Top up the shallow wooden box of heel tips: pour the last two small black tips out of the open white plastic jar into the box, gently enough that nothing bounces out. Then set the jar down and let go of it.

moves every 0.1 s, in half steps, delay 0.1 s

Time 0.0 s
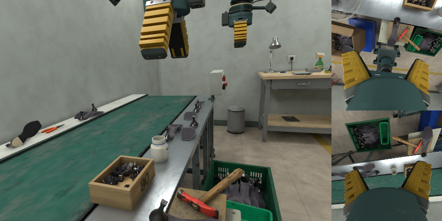C514 R561491418500600500467500406087e635415387 L501497332500600500533500594087e557422274

hold
R496506502500508500500
R487516502500520503500
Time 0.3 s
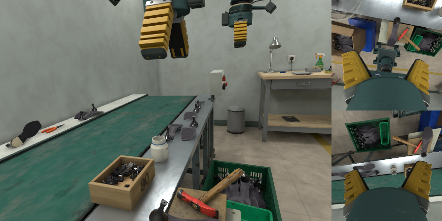C514 R561492418500600500467500406087e635415387 L501497332500600500533500594087e557422274

R473536505500540506500
R461556507499562507500
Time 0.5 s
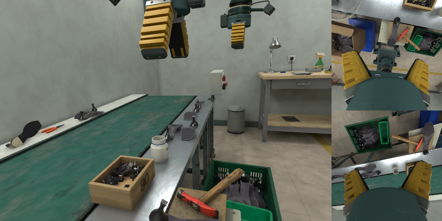C514 R560494418499600500459500409087e634415387 L501497332500600500533500594087e557422274

R451570509499578510500
R447576508498584514500
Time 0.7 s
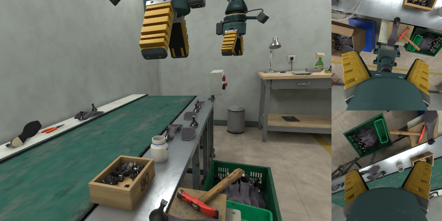C514 R555500419496600500438498422087e630416389 L501497332500600500533500594087e557422274

R447574508496584516500
R447576508497586519500
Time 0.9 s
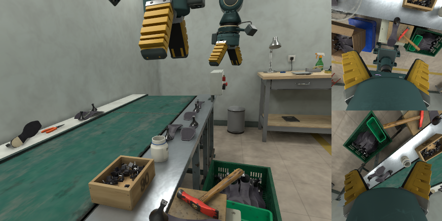C514 R550508420492600501418494443087e624417392 L501498333500600500533500594087e557422274

R445578509494586521500
R445580509493584526500
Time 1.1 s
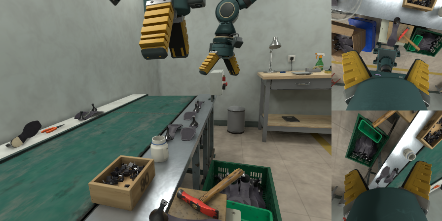C514 R544516421486599503405488471087e618419393 L501497332500600500533500594087e557422274

R447576508491582530500
R447574508490580534500
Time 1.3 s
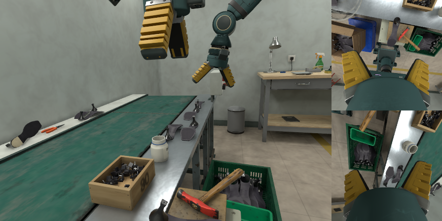C514 R539524422479598505402479500087e611422395 L501497332500600500533500594087e557422274

R449570508489576539500
R448572509488576543500
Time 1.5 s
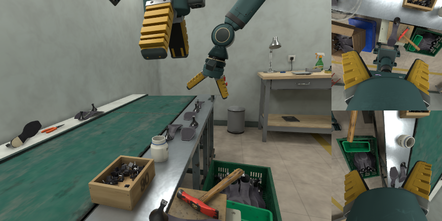C514 R533531423469595509409468528087e605424396 L501497332500600500533500594087e557422274

R448570509484572547500
R451568509481570553500
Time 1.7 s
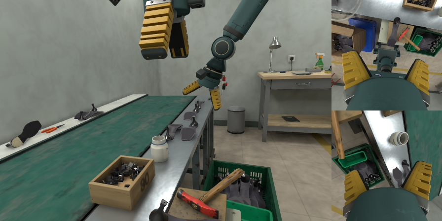C514 R528539424458590514426457552087e598427396 L501497332500600500533500594087e557422274

R452564511478566556500
R452564511474562561500e469578569
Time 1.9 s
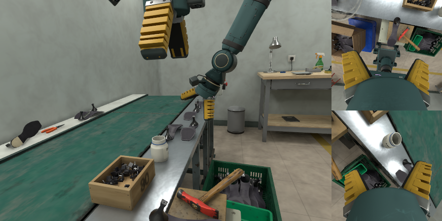C514 R523546425446582519449450570087e592432399 L501497332500600500533500594087e557422274

R452560511473556565500e474592579
R454558509470550568500e478606580
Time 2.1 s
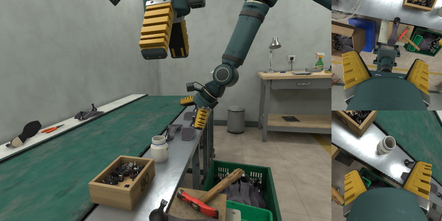C514 R518552426435572525476450583087e589440406 L501498332500600500533500594087e557422274

R454554509468546571500
R454552509463540572500
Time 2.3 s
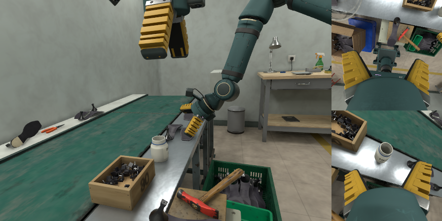C514 R513558427425558530503457590087e586450414 L501498332500600500533500594087e557422274

R457546509465532571500
R462542509466526567500
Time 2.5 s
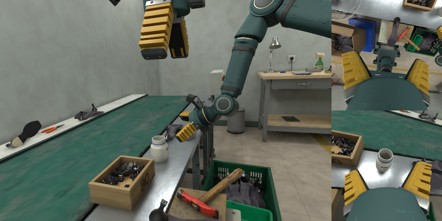C514 R508563428417543535525472593087e585463421 L501497332500600500533500594087e557422274

R472528507474516552500
R480518504483510536500
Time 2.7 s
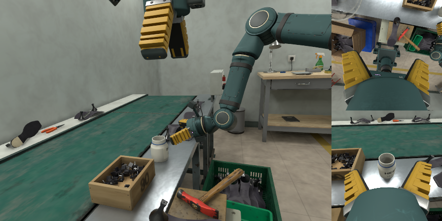C514 R505567429412528538537490592087e585477427 L501497333500600500533500594087e557422274

R489508503492504520500
hold
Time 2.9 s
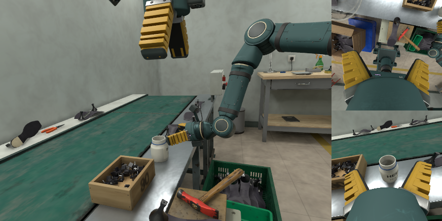C514 R503569429410521539540498592087e585485429 L501497333500600500533500594087e557422274

R499500501500500503500
hold
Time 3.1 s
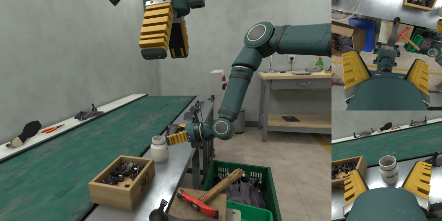C514 R503569429410519539540500592087e585487430 L501497332500600500533500594087e557422274

hold
R493510502
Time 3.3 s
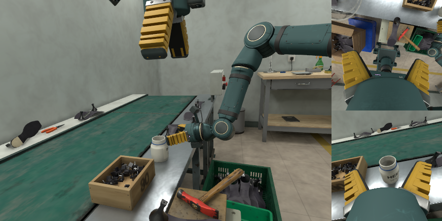C514 R503569429410519539540500592087e585487430 L501497332500600500533500594087e557422274

R480526507
R462544514e477542490
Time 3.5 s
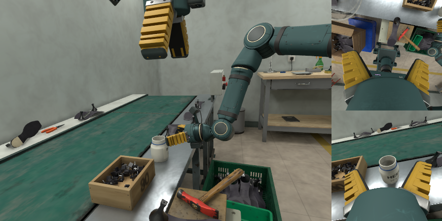C514 R502570429410519539540500592087e585488430 L501497332500600500533500594087e557422274

R447560522e467562483
R442562525499500501500e468566482
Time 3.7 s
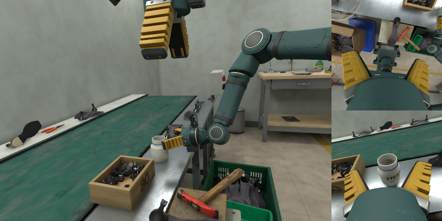C514 R498575431410519539540500592087e583492429 L501498332500600500533500594087e557422274

R447552525
R458536519
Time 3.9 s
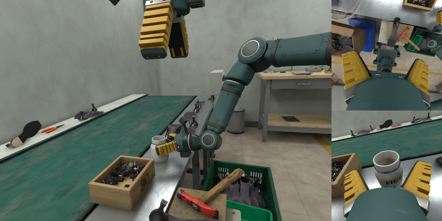C514 R491582434410518539540500592087e579499427 L501498332500600500533500594087e557422274

R468518514
R485510508
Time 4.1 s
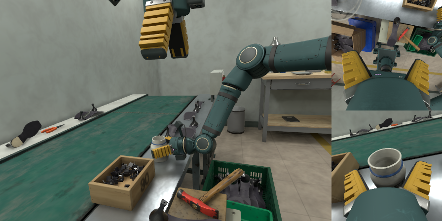C514 R487585436410518539540501592087e577505425 L501497332500600500533500594087e557423274

R494504503
hold
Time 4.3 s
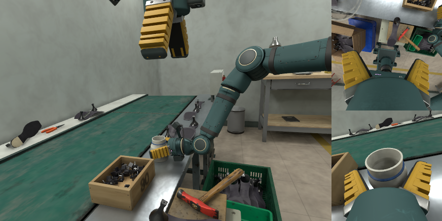C514 R486586436410519539540501592087e577506424 L501497332500600500533500594087e557423274

R500500500500500500471
hold
hold
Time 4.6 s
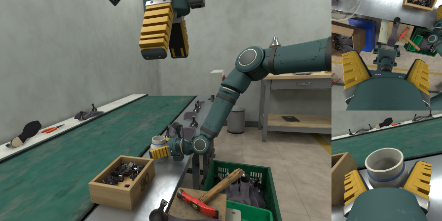C514 R486586436410519539540501592087e576506424 L501497332500600500533500594087e557423274

hold
hold
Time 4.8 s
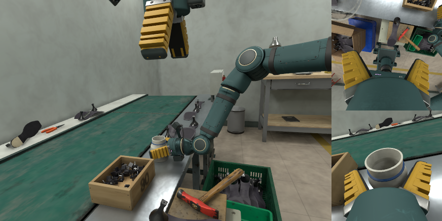C514 R486586436410519539540501592084e577507424 L501498332500600500533500594087e557423274

hold
hold
